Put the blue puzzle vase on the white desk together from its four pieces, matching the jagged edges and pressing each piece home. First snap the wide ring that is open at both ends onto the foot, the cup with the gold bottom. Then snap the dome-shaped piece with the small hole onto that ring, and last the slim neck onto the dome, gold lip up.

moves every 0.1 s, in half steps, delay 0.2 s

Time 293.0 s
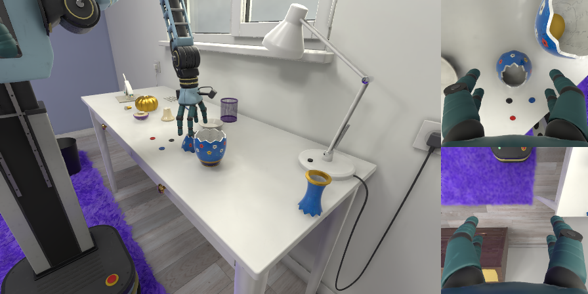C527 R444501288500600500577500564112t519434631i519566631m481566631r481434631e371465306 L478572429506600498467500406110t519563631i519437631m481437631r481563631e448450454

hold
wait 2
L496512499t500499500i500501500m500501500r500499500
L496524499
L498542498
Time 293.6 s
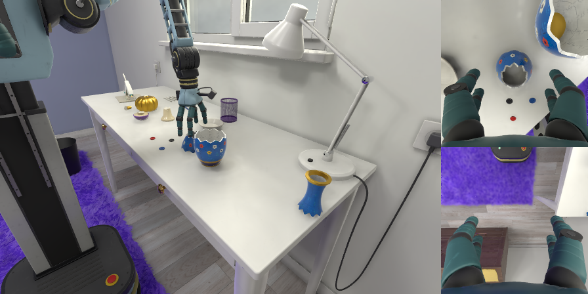C527 R444501288500600500577500564112t519434631i519566631m481566631r481434631e371465306 L478572429506600498467500406110t519563631i519437631m481437631r481563631e449451454

L500554500
L500558500
L498556500
L498544498
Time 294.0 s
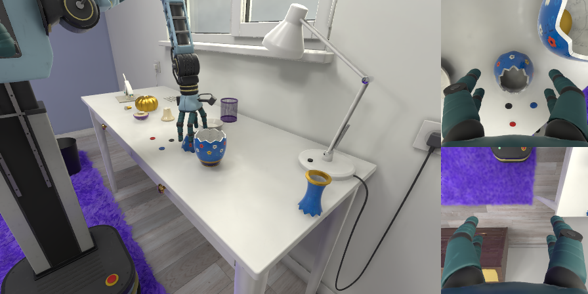C527 R444501288500600500577500564112t519434631i519566631m481566631r481434631e371465306 L479579428506600498467500406108t519562631i519438631m481438631r481562631e454457454

L498530500
L498516500
hold
hold
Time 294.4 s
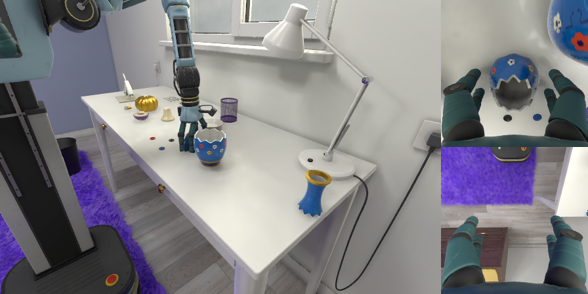C527 R444501288500600500577500564112t519434631i519566631m481566631r481434631e371465306 L479587428506600498467500406108t519562631i519438631m481438631r481562631e457463455

hold
Lt500487500i500512500m500513500r500488500
hold
Lt500488500i500511500m500512500r500488500
Li500510500m500505500r500490500
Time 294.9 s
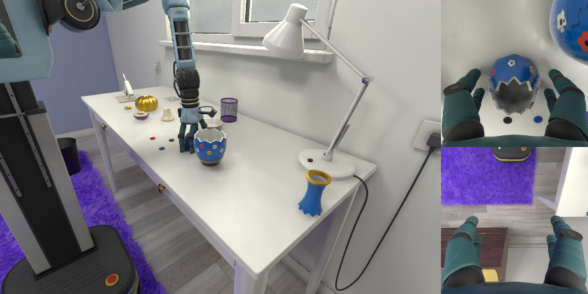C527 R444501288500600500577500564112t519434631i519566631m481566631r481434631e371465306 L479587428506600498467500406097t519556631i519443632m481444631r481557631e457463455

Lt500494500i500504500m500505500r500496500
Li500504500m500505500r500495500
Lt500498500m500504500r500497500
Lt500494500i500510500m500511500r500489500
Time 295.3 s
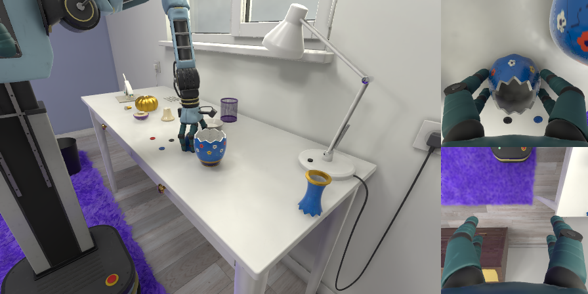C527 R444501288500600500577500564112t519434631i519566631m481566631r481434631e371465306 L479587428506600498467500406075t519545631i519454631m481452631r481547631e457463455

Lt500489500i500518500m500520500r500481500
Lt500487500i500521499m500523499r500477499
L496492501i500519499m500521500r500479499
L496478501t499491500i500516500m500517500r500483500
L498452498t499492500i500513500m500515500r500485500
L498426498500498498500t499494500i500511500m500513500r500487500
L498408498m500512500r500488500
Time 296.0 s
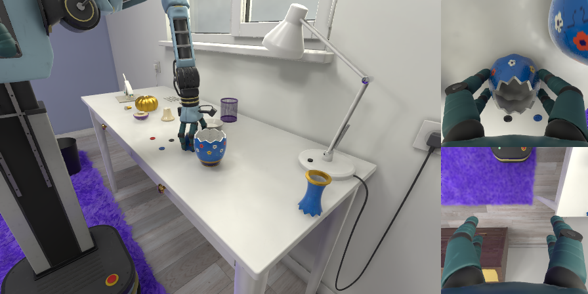C527 R444501288500600500577500564112t519434631i519566631m481566631r481434631e371465306 L479584428506600498467500406073t519544631i519455631m481453631r481546631e455459454

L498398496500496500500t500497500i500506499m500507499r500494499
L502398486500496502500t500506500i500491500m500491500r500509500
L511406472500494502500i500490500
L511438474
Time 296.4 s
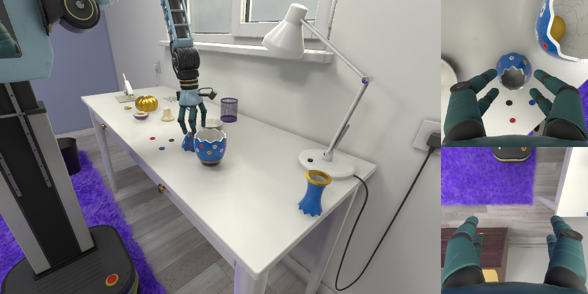C527 R444501288500600500577500564112t519434631i519566631m481566631r481434631e371465306 L479567428508600498469501405056t518538631i519466631m481466631r481534631e444446453

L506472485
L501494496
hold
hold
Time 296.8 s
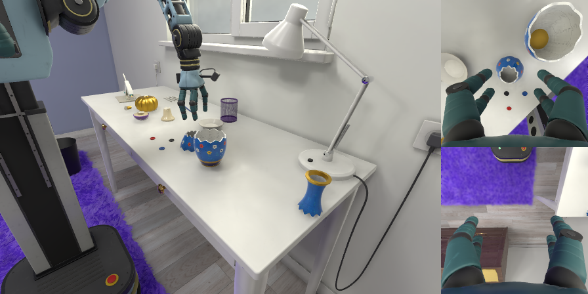C527 R444501288500600500577500564112t519434631i519566631m481566631r481434631e372465306 L481557424507600499471501404072t518544631i519456631m481456631r481544631e440443454

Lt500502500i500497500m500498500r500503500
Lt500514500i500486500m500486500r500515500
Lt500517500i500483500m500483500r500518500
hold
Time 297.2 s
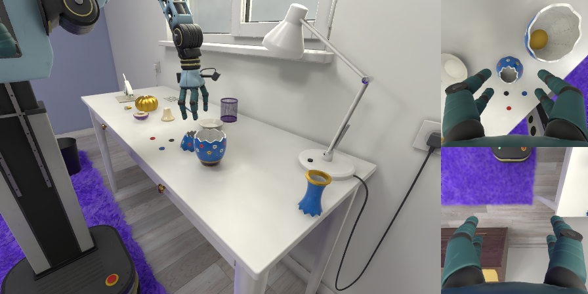C527 R444501288500600500577500564112t519434631i519566631m481566631r481434631e371465306 L481557424507600498471500404079t518548631i519453632m481453631r481547632e439443455

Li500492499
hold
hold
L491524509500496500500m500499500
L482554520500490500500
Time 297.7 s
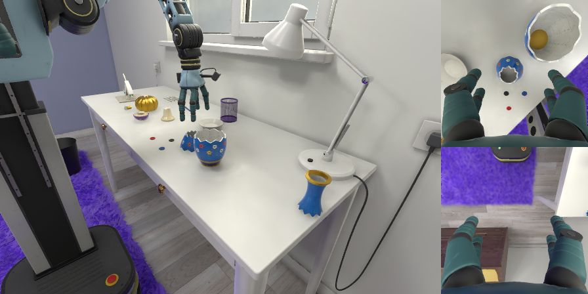C527 R444501288500600500577500564112t519434631i519566631m481566631r481434631e371465306 L481557424507600498471500404107t518562631i519438631m481439631r481562631e439443455

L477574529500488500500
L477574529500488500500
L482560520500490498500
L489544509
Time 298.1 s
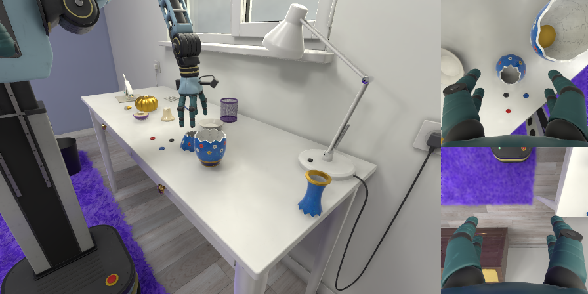C527 R444501288500600500577500564112t519434631i519566631m481566631r481434631e371465306 L479566428506600499476500403107t518562631i519438631m481438631r481562631e446447452

L494544503
L496552501500500500500
L496560501
L498560500
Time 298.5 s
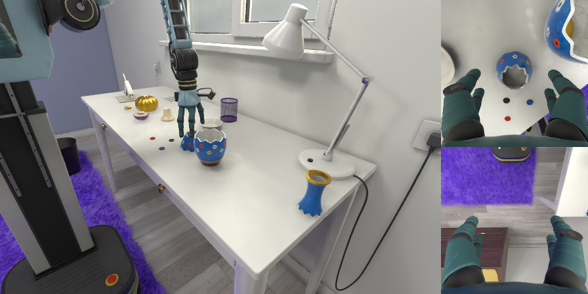C527 R444501288500600500577500564112t519434631i519566631m481566631r481434631e371465306 L478575430507600499479500402107t518562631i519438631m481438631r481562631e453452450

L496550501
L496536499
L496520501
L496510499
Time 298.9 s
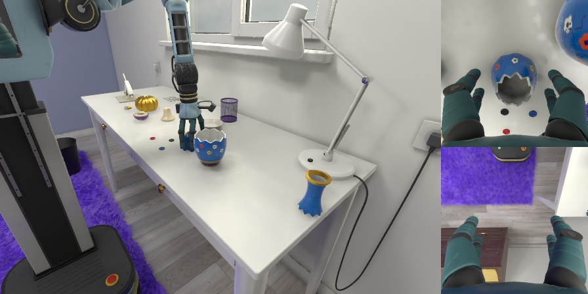C527 R444501288500600500577500564112t519434631i519566631m481566631r481434631e371465306 L478585430506600499479500402107t518562631i519438631m481438631r481562631e457460452

hold
hold
Lt500497500i500503500m500502500r500498500
Lt500488500i500512500m500512500r500489500
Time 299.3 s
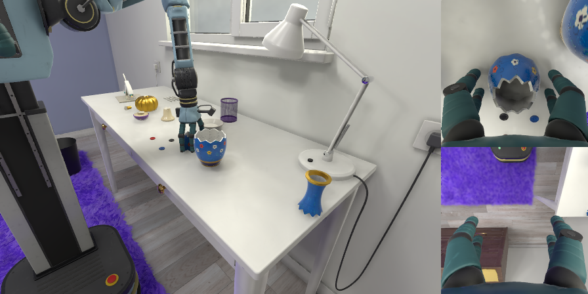C527 R444501288500600500577500564112t519434631i519566631m481566631r481434631e371465306 L478587430507600499479500402107t518562631i519438631m481438631r481562631e458462453

Lt500488500i500512500r500489500
Lt500488500i500512500m500511500r500489500
Lt500495500i500509500m500510500r500490500
Lt500495500i500505500m500504500r500497500
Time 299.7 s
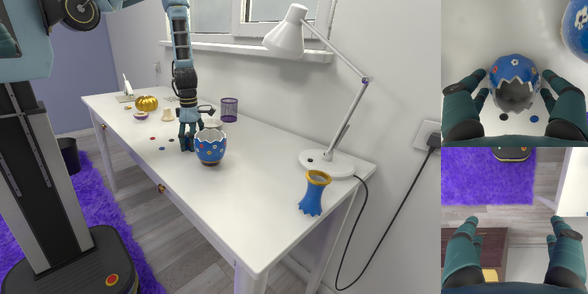C527 R444501288500600500577500564112t519434631i519566631m481566631r481434631e371465306 L478587430507600499479500402084t518549631i519449631m481449631r481552632e458462453

Li500504500m500504500r500497500
Lt500498500m500502500
Lt500493500i500511500m500511500r500489500
Lt500488500i500519500m500519500r500481500
Lt500485500i500522499m500522499r500478499
L496490501
L496472501
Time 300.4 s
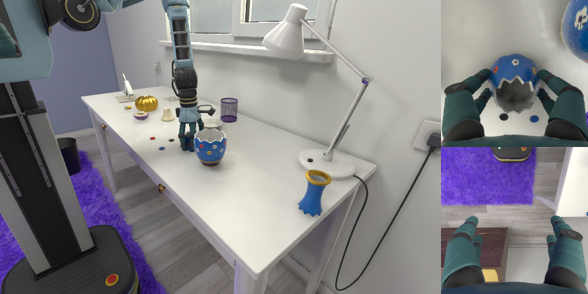C527 R444501288500600500577500564112t519434631i519566631m481566631r481434631e371465306 L478587430507600499479500402074t518545631i519455631m481454631r481547632e458462453

L498446500r500480499
L498420498t500487500
L498402496500498500500
L499394492500496500500
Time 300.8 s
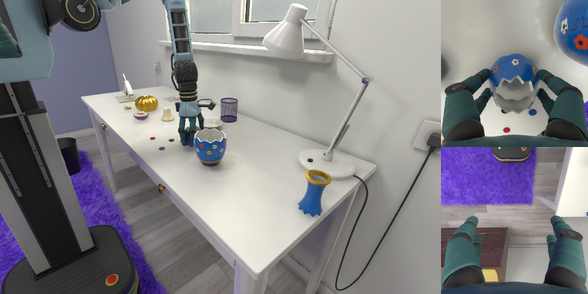C527 R444501288500600500577500564112t519434631i519566631m481566631r481434631e371465306 L478578430507600499479500402073t518545631i519455631m481454631r481546632e454453450

L506398481500496500500
L514404466500496502500e427470531
L527422444498496502500e457504542
L541442424498496502500e495532541
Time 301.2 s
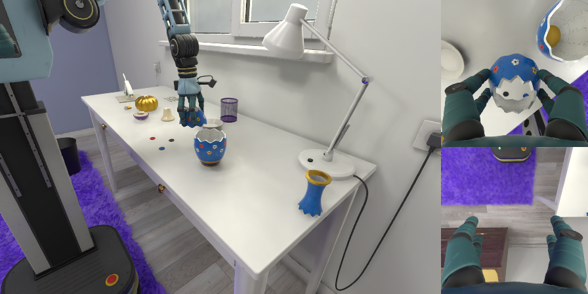C527 R444501288500600500577500564112t519434631i519566631m481566631r481434631e371465306 L479559427508600499481501402073t519545631i519455631m481454631r481546632e440441451

L549466411500496500500e535544520
L554486404500496500500e560544496
L549508411
L541528424
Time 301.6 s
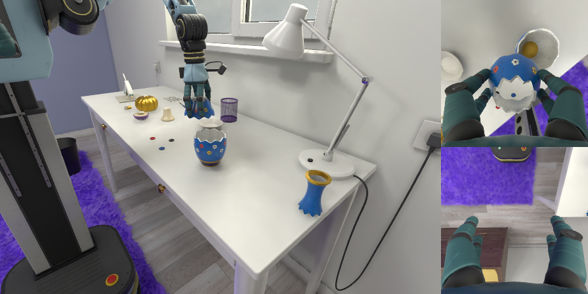C527 R444501288500600500577500564112t519434631i519566631m481566631r481434631e372465306 L488551412507600500484501401073t519545631i519455631m481454631r481546632e444448455

L524540451498498498500
L511540474
L501528492
hold
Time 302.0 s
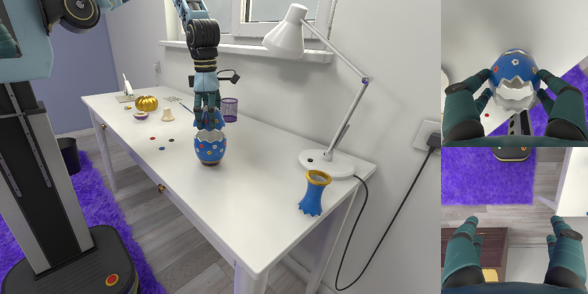C527 R444501288500600500577500564112t519434631i519566631m481566631r481434631e371465306 L494557402506600499485500401073t519545631i519455631m481454631r481546632e455456452

hold
hold
hold
hold
hold
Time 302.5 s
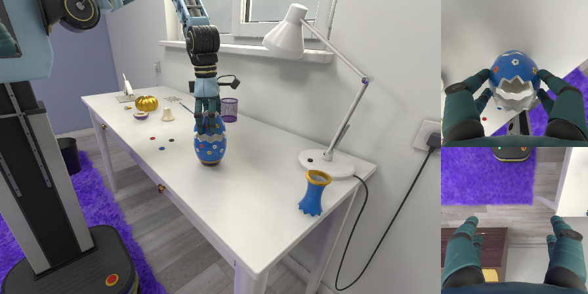C527 R444501288500600500577500564112t519434631i519566631m481566631r481434631e371465306 L494558401507600499485500401073t519545631i519455631m481454631r481546632e456457451

L498510502t500485499i500524497m500524498r500476498
L498520502t500481499i500531496m500531497r500470497
L498524502t500480498m500532496r500469496
L498522502i500532495
L498520500
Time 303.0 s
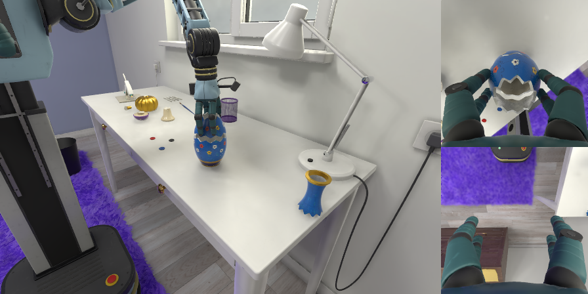C527 R444501288500600500577500564112t519434631i519566631m481566631r481434631e371465306 L494561402507600499485500401072t519544631i519456631m481455632r481546632e457458451

L496520501
L496518501
L496518501
L496522501
